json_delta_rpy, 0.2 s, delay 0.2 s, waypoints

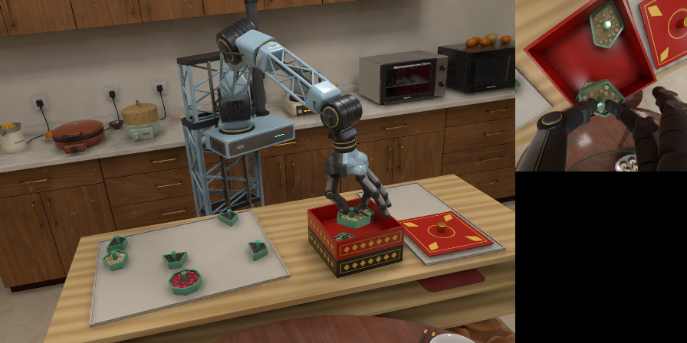R 876 -100 189, 7 6 -100, 78 62 9, 9, tips 0 -17 176, 30 96 176, 0 15 178, -30 95 176. Base. Camera 1674 -870 782, -79 47 -39, 54 84 -9

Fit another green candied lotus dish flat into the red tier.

{"arm": {"position": {"x": 32.2, "y": 77.8, "z": -4.8}, "rotation": {"roll": 0.4, "pitch": 0.1, "yaw": -10.4}, "grip": 0.00, "thumb": {"thumb_x": 0.0, "thumb_y": 7.6, "thumb_z": -2.7}, "index": {"index_x": 0.0, "index_y": 0.7, "index_z": -0.8}, "middle": {"middle_x": 0.0, "middle_y": -10.8, "middle_z": -4.5}, "ring": {"ring_x": 0.0, "ring_y": -0.1, "ring_z": 0.1}}}
